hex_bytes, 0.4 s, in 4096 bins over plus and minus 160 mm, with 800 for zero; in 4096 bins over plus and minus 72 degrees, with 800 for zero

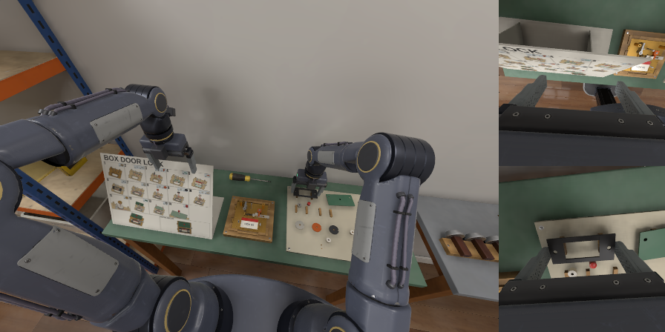R 249 685 466, 0 100 0, 99 0 -15, 103. L -234 437 390, 0 100 0, 99 0 -14, 110. Base. Camera 1589, 0 74 67, 100 0 0

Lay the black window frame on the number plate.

6615F55E6800800800259800800800800800800000800800800
